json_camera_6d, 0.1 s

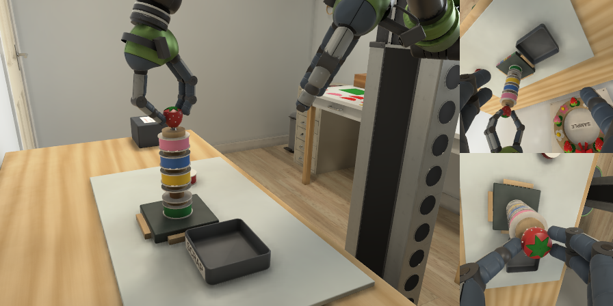R -104 -75 658, 21 84 50, 74 -47 48, 29, tips 0 -24 145, 12 21 146, -12 21 146. L 109 -84 497, -42 80 43, -29 33 -90, 103, tips 0 61 146, 12 -59 147, -12 -59 147. Base. Camera 388, 0 -94 -34
{"right": {"position": [-0.104, -0.075, 0.658], "rotation": [-0.633, -0.269, 0.726, 0.744, -0.469, 0.475], "gripper": 0.029, "thumb": [0.000, -0.024, 0.145], "index": [0.012, 0.021, 0.146], "middle": [-0.012, 0.021, 0.146]}, "left": {"position": [0.109, -0.084, 0.497], "rotation": [0.861, 0.500, -0.097, -0.291, 0.327, -0.899], "gripper": 0.103, "thumb": [0.000, 0.061, 0.146], "index": [0.012, -0.059, 0.147], "middle": [-0.012, -0.059, 0.147]}, "base": [0.000, 0.000, 0.000]}

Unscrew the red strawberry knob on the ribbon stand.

{"right": {"position": [-0.104, -0.075, 0.659], "rotation": [-0.213, -0.339, 0.916, 0.939, -0.331, 0.095], "gripper": 0.033, "thumb": [0.000, -0.027, 0.145], "index": [0.012, 0.024, 0.146], "middle": [-0.012, 0.024, 0.146]}, "left": {"position": [0.109, -0.084, 0.497], "rotation": [0.860, 0.500, -0.097, -0.291, 0.327, -0.899], "gripper": 0.104, "thumb": [0.000, 0.061, 0.145], "index": [0.012, -0.060, 0.146], "middle": [-0.012, -0.060, 0.146]}, "base": [0.000, 0.000, 0.000]}
